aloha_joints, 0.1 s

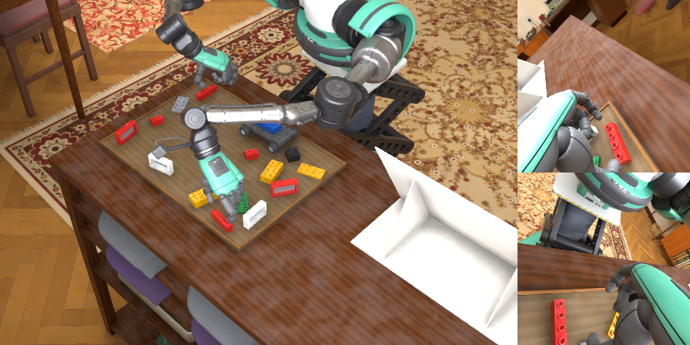R joints 99 27 -72 89 121 -104 -86, 448 -36 891, 1 2 -100, -91 42 0, 40, tips 15 9 116, 15 84 117, 6 43 74, -10 40 66, -21 40 59. L joints 105 30 -79 53 47 -111 106, 681 349 876, 0 0 -100, 5 -100 -1, 40, tips 15 -9 116, 15 -84 118, 6 -44 75, -10 -40 66, -21 -39 60. Torso joints 127. Base. Camera 1163 1217 1969, -40 -59 -70, -82 57 -1
[1.836, 0.522, -1.377, 0.930, 0.818, -1.945, 1.857, 0.41, 0.015, -0.009, 0.116, 0.015, -0.084, 0.118, 0.006, -0.044, 0.075, -0.010, -0.040, 0.066, -0.021, -0.039, 0.060, 1.736, 0.479, -1.258, 1.560, 2.120, -1.810, -1.500, 0.42, 0.015, 0.009, 0.116, 0.015, 0.084, 0.117, 0.006, 0.043, 0.074, -0.010, 0.040, 0.066, -0.021, 0.040, 0.059, 0.127, 0.000, 0.000, 0.000]

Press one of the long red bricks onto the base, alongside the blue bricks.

[1.837, 0.523, -1.376, 0.933, 0.818, -1.946, 1.857, 0.41, 0.015, -0.009, 0.116, 0.016, -0.084, 0.117, 0.006, -0.044, 0.075, -0.010, -0.040, 0.066, -0.021, -0.039, 0.060, 1.793, 0.468, -1.334, 1.530, 2.151, -1.873, -1.667, 0.42, 0.015, 0.008, 0.116, 0.015, 0.084, 0.118, 0.006, 0.043, 0.074, -0.010, 0.040, 0.065, -0.021, 0.040, 0.059, 0.126, 0.000, 0.000, 0.000]
